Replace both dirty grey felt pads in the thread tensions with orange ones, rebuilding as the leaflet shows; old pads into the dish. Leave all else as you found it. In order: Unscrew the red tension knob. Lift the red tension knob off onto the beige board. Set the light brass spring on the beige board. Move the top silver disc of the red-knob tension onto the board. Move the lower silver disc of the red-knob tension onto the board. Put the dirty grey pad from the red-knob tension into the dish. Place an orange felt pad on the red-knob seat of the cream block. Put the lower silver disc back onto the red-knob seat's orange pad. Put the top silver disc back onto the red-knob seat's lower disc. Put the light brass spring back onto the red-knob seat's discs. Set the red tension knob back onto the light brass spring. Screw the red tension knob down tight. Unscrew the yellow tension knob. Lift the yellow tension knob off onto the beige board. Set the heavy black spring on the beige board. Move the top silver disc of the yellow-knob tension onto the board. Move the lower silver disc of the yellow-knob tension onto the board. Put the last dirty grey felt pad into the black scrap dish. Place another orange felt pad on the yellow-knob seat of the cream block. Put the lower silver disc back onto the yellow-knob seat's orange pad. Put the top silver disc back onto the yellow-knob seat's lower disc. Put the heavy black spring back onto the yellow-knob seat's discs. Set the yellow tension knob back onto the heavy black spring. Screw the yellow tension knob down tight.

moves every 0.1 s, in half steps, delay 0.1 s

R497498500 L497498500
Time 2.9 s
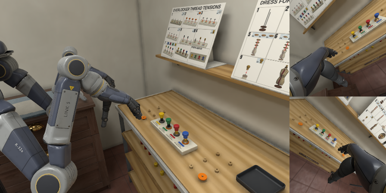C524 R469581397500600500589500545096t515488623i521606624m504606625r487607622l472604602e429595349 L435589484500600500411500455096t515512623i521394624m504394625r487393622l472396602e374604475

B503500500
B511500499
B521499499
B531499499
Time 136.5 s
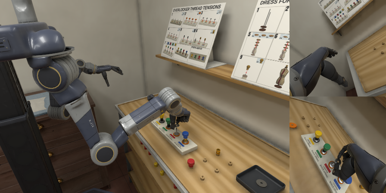C524 R525626447495600507557497582010t518529607i518563608m507545563r489543556l478542551e451606390 L440596553545587521422550463096t515512623i521394624m504394625r487393622l472396602e376608476

R497518500
R497516500
R497520500
R498526499
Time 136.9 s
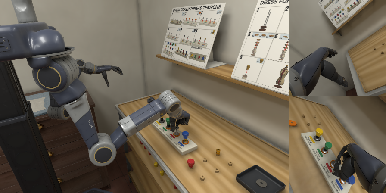C524 R524630447495600507557497582010t518529607i518563608m507545563r489543555l478542551e449607390 L440596553545587521422550463096t515512623i521394624m504394625r487393622l472396602e376608476

R498526499
R498524499
R500518500
R498510499
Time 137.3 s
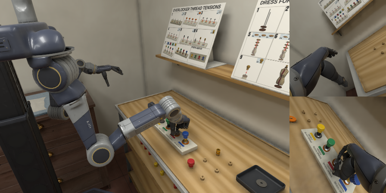C524 R525636447495600507557497582010t518529607i518563608m507545563r489543556l478542551e447607390 L440596553545587521422550463096t515512623i521394624m504394625r487393622l472396602e376608476

R498504499
hold
hold
R497498500492500493500t500507496i501492497
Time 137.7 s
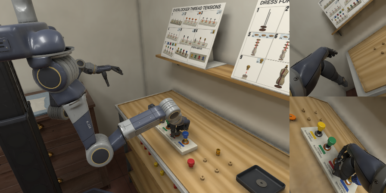C524 R525637447495600507557497582010t518529607i518563608m507545563r489543555l478542551e447607390 L440596553545587521422550463096t515512623i521394624m504394625r487393622l472396602e376608476

R496498502486500488500t500502499i500497499
R496498502491500492500t500499500i500501500
Rt499497500i500502500
Rt499496500i500504500
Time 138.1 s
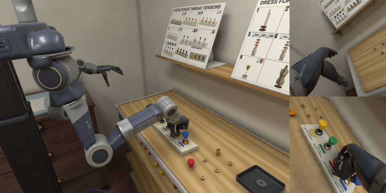C524 R525637447500600501557500582010t518529607i518564608m506545562r489543555l478542551e446607390 L440596553545587521422550463096t515512623i521394624m504394625r487393622l472396602e376608476

Ri500504500
hold
hold
R496500502500498500500
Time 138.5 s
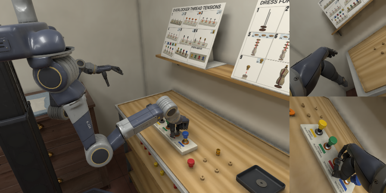C524 R525637447500600500557500582016t517525607i518568608m506545562r489543555l478542551e446607390 L440596553545587521422550463096t515512623i521394624m504394625r487393622l472396602e376608475

hold
hold
R496496502
R496492502
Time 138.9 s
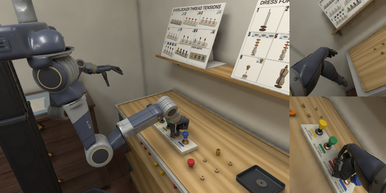C524 R525637447500600501556500583017t517525607i518568608m506545562r489543555l478542551e446607390 L440596553545587521422550463096t515512623i521394624m504394625r487393622l472396602e376608475

R496480502
R497470500
R498456499i499501500m500499504r500498502l500499502
R501446496m500499506r500499504l500499503
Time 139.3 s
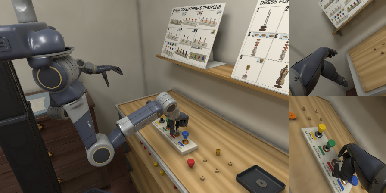C524 R524632447500600500556500583017t517525607i518568608m507545562r489543556l478542551e448607391 L440596553545587521422550463096t515512623i521394624m504394625r487393622l472396602e376608475

R512444489500502500500m500500507r500498507l501498506
R524450478m500500506l501499504e539486491
R538456465500504500500m500500506r500500504l500500503
R549464452500506500500r500500502l500500502
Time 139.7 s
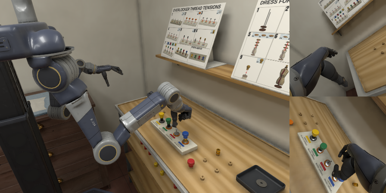C524 R528621444500600500557500582017t517525607i517569608m507544571r490541562l478540556e454605390 L440596553545587521422550463096t515512623i521394624m504394625r487393622l472396602e376608476

R557476446500506500500r500500502
R562492443500506500500
R563512446500506500500r500500502l501500501
R560530446500506500500
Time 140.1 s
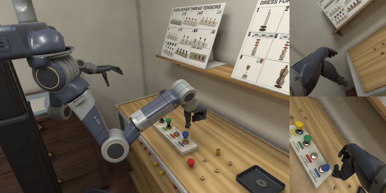C524 R542617432500600500561500579017t517525607i517569608m507544574r490541564l478540558e463601388 L440596553545587521422550463096t515512623i521394624m504394625r487393622l472396602e376608475

R556538448500506500500r500499501
R556542448498506499500l500499501
R556544450500506497500
R552542455500506497500
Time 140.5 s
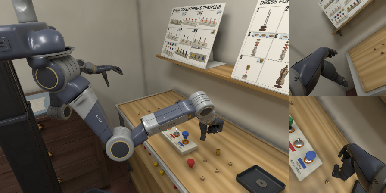C524 R555626421499600500564500576017t517525607i517569608m507544574r490540566l479539559e468598385 L440596553545587521422550463096t515512623i521394624m504394625r487393622l472396602e376608475

R538536465498506499500
R524528476
R510516488501504498500
R504506495
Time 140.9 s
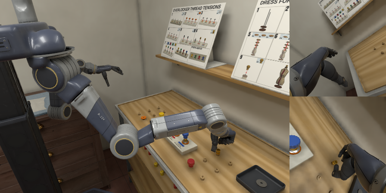C524 R563634413500600500567500574017t517525607i517569608m507544574r490540566l478539560e472595384 L440596553545587521422550463096t515512623i521394624m504394625r487393622l472396602e376608475

R498502499
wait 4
R499498502
hold
hold
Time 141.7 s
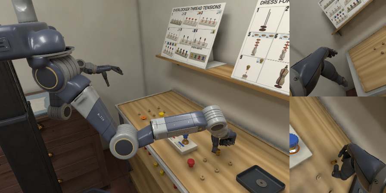C524 R563635414500600500568500574017t517525607i517569608m507544574r490540566l478539560e472595384 L440596553545587521422550463096t515512623i521394624m504394625r487393622l472396602e376608475

R497498500
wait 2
Rt500498504i499503505
Rt501489513i498515514
Rt500475517i498528516
Rt500469512i499531509
Rt499474504
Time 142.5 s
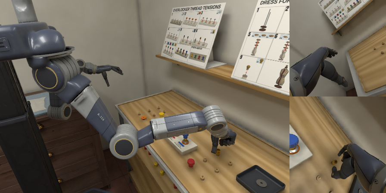C524 R563635414500600500568500574045t518508622i515592625m507544574r490540566l478539560e472595384 L440596553545587521422550463096t515512623i521394624m504394625r487393622l472396602e376608475

Rt498486499i501508498
hold
hold
Rt499499500i500503499
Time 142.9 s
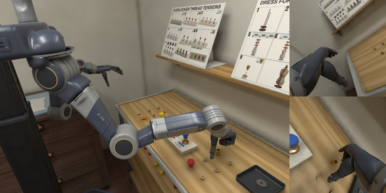C524 R563635414500600500568500574070t516489623i515603625m507544574r490540566l478539560e472595384 L440596553545587521422550463096t515512623i521394624m504394625r487393622l472396602e376608475

hold
Rt499504501i499499500
R499500502t500512502i500489501
Rt500513501i500488500
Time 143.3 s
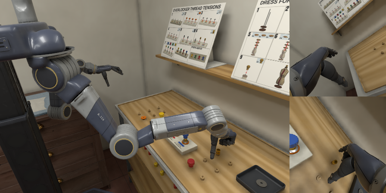C524 R563635414500600500568500573068t515489623i515601625m507544574r490540566l478539560e472595384 L440596553545587521422550463096t515512623i521394624m504394625r487393622l472396602e376608475

R499502502t500512501
R500504500t500507500i500491499
R498506499i500487500
R497506500t500502498i500486501
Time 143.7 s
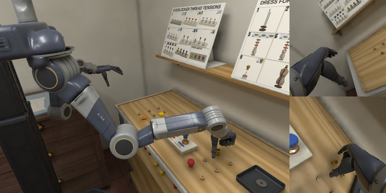C524 R563636414500600500568500574048t515504626i515589625m507544574r490540566l478539560e472595384 L440596553545587521422550463096t515512623i521394624m504394625r487393622l472396602e376608475

R497506500t500508499i500487500
Rt500510500i500489500
R498500499t500511500i500494500
R498500499t500511500i500496500
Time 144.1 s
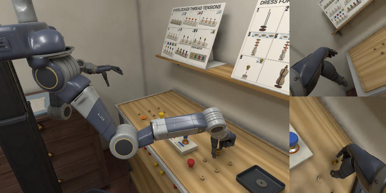C524 R563637414500600500568500573033t515510624i515572625m507544574r490540566l478539560e472595384 L440596553545587521422550463096t515512623i521394624m504394625r487393622l472396602e376608475

Rt500510500
Rt500499500i500498500
Rt500503499i500493498m500500499r500500499l501500499
Rt500505500i500495500m499500500r501500500l501500500
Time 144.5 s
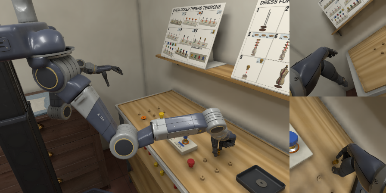C524 R563637414500600500568500573021t515521625i515568626m507544574r490540566l478539560e472595384 L440596553545587521422550463096t515512623i521394624m504394625r487393622l472396602e376608475

Rt500505500i500496500
Rt500504500i500498501m500500501r500500501
Rt500505500i500496500
Ri500495500
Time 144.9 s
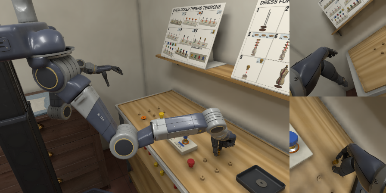C524 R563637414500600500568500574014t515524624i516563625m506544574r491540566l479539559e472595384 L440596553545587521422550463096t515512623i521394624m504394625r487393622l472396602e376608475

Rt500505500i500495500
Rt500505500i501495500
Rt500505500i501495500
Rt500505500i500499500
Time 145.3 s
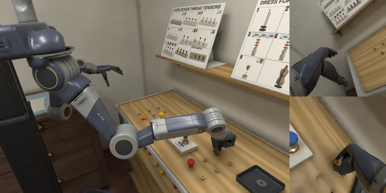C524 R563637414500600500568500574006t515530624i516558626m507544574r490540566l479539560e472595384 L440596553545587521422550463096t515512623i521394624m504394625r487393622l472396602e376608475

Rt500504499i501495498r500500499
Rt501508497i502490496m500500497r500500497l500501498
Rt501512496i502485495l501500497
Ri502486495m500500497r500500497
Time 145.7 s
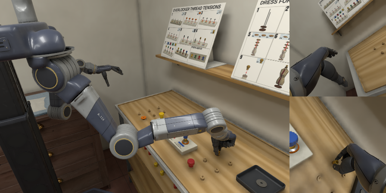C524 R563637414500600500568500573004t515532624i516557626m507544574r490540565l479539559e472595384 L440596553545587521422550463096t515512623i521394624m504394625r487393622l472396602e376608475

R497498500t501512496m500500497r500500497l501500497
Rm500500497r500500497
Rm500500497r500500497l500500498
Rm500500497r500500497l500500498
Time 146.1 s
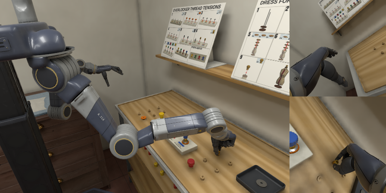C524 R563637414500600500568500574003t515532624i516557626m507544569r490540561l479539555e472595384 L440596553545587521422550463096t515512623i521394624m504394625r487393622l472396602e376608475

hold
R497492500m500500497r500501497l500501498
R497486500
R498478499m500500497
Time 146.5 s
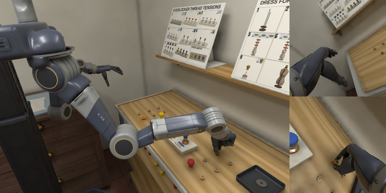C524 R563636414500600500568500574004t515532624i516556626m507544566r490540558l479540553e472595384 L440596553545587521422550463096t515512623i521394624m504394625r487393622l472396602e376608475

R496472502r500501499l500501499
R478464516
R460460531
R447456544m500501499r499501499l500501499
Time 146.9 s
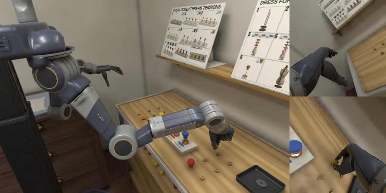C524 R560630416500600500568499573004t515532624i516556625m507544564r490541557l478541552e471595384 L440596553545587521422550463096t515512623i521394624m504394625r487393622l472396602e376608475

R439452553
R436452556
R433456556
R430468556
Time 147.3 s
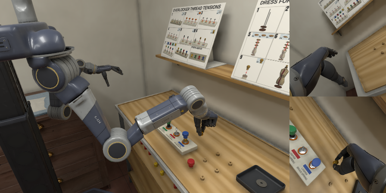C524 R547620428501600500568499573004t515532624i516556625m507545563r490542556l478542551e465600387 L440596553545587521422550463096t515512623i521394624m504394625r487393622l472396602e376608475

R428482559
R429500561
R433512556
R447516544
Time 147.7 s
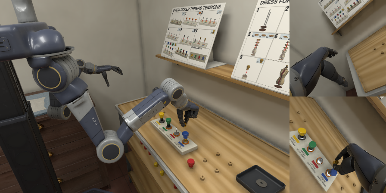C524 R532617441500600500568500573004t515532624i516556625m507545563r490542556l478542551e457604390 L440596553545587521422550463096t515512623i521394624m504394625r487393622l472396602e376608475

R464516530
R480512517
R490506505
R497502500
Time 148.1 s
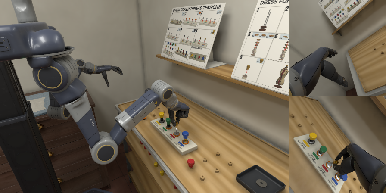C524 R525621447500600500568500573004t515532624i516556625m507545563r490542556l478542551e451606391 L440596553545587521422550463096t515512623i521394624m504394625r487393622l472396602e376608475

R498500499t502513497r500501500
hold
hold
hold
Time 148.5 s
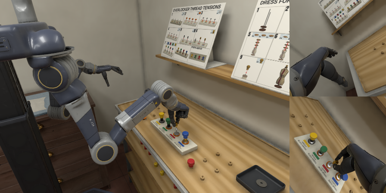C524 R525621447500600500568500574004t515532624i516556625m507545563r490543556l478542551e451606391 L440596553545587521422550463096t515512623i521394624m504394625r487393622l472396602e376608475

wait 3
R500500497
hold
hold
R498500499
R502508501
